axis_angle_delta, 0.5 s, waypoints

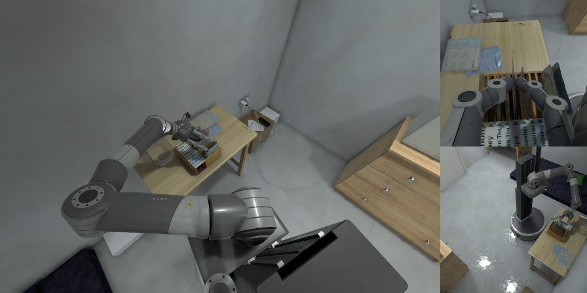R 600 -51 211, 15 -72 -68, -99 -16 -4, 0, tips 0 -12 177, 30 120 162, 0 11 180, -30 120 162. Base. Head -28 55. Camera 4 123 931, 51 -27 -82, -47 -88 0

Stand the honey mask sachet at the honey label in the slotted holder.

position: 0.0 0.0 0.0; gripper: 1.4; thumb: 0.0 -0.7 -0.1; index: 0.0 0.5 -0.4; middle: 0.0 0.6 -0.2; ring: 0.0 0.4 -0.3
base: 0.0 0.0 0.0
head: 0.1 0.1
